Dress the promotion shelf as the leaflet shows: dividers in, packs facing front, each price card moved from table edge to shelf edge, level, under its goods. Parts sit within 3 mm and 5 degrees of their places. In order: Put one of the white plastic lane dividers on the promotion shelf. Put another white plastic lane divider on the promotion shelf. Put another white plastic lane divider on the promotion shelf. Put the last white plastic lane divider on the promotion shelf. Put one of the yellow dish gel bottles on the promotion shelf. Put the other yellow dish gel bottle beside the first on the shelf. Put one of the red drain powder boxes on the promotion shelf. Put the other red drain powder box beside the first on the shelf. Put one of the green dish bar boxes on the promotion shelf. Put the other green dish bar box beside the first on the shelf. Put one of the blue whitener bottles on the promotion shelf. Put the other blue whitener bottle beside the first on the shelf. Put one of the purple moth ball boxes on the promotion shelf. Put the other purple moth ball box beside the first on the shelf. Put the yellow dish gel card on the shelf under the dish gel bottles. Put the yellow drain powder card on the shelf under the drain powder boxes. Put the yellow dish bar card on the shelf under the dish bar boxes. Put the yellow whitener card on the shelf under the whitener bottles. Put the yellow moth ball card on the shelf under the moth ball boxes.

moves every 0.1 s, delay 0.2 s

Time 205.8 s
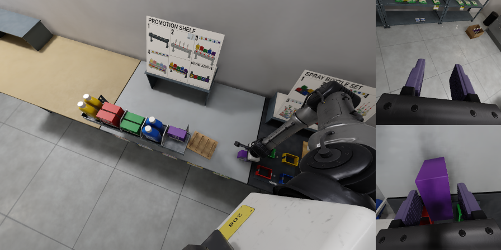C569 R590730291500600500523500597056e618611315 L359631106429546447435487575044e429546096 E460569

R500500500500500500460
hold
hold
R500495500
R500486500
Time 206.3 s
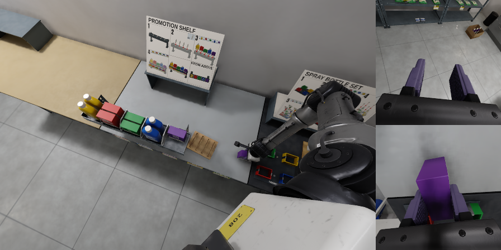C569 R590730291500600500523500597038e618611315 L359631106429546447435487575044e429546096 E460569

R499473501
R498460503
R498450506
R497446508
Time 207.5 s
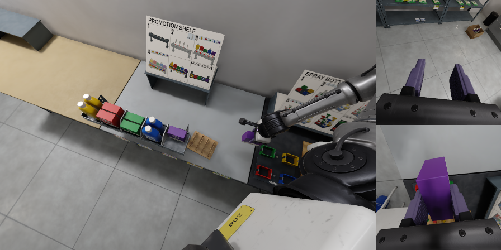C569 R581679306500600502525498597038e634573314 L359631106429546447435487575044e429546096 E460569

R474478544501501499500
R471484546502501500500
R471488548502501500500
R470492548502501500500
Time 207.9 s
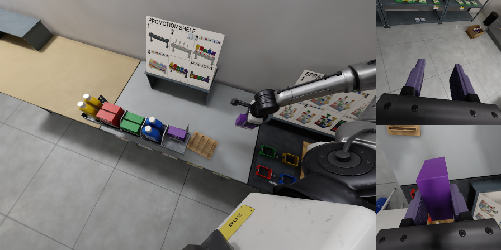C569 R570668324501600503527496596038e634570315 L359631106429546447435487575044e429546096 E460569

R468494546502501500500e477516520
R464494543502501500500
R459492538502502500500
R455493529
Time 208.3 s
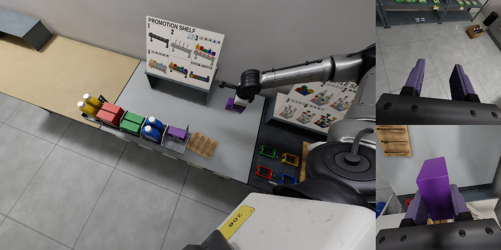C569 R559665341502600505528495596038e626577321 L359631106429546447435487575044e429546096 E460569

R450492518502501499500
R447492504
R448492490502501500500
R452492477
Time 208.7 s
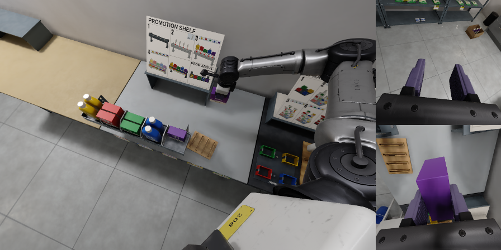C569 R537662354503600507530492595038e612585330 L359632106429546447435487575044e429546096 E460569

R456493468501501500500e466512511
R460494461501501500500e466510510
R463495457501501500500e466511508
R466495455501501500500
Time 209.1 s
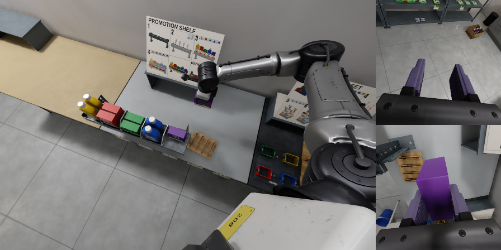C569 R517659343503600509531490595038e596591336 L359631106429546447435487575044e429546096 E460569

R467495455501501500500
R467495454501501500500
R467495454
R467495454500501500500
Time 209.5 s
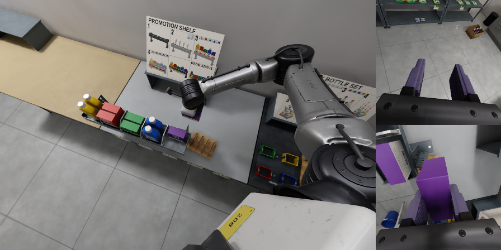C569 R504657327503599511532488594038e581597339 L359632106429546447435487575044e429546096 E460569

R468497455500501500500e451513496
R468500455
R472506462
R481515473
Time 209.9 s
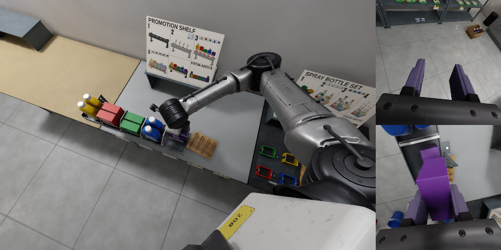C569 R490655307504599512533487593038e562604338 L359631106429546447435487575044e429546096 E460569

R490526486
R497536496
R500537500
R501530501500500500500
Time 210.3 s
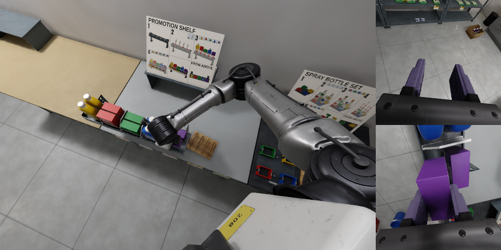C569 R482663295504599512533487593038e549610333 L359631106429546447435487575044e429546096 E460569

R500519502
hold
R500501501
R500499500
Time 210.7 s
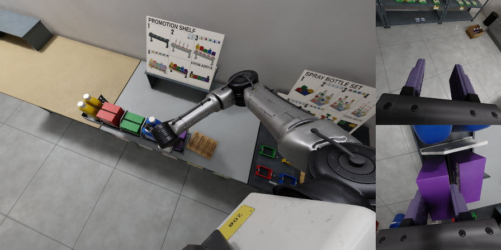C569 R482675296504599512534487593038e550616330 L359631106429546447435487575044e429546096 E460569

hold
R500501500
R501503500
R501505500
R501505500
R501505501
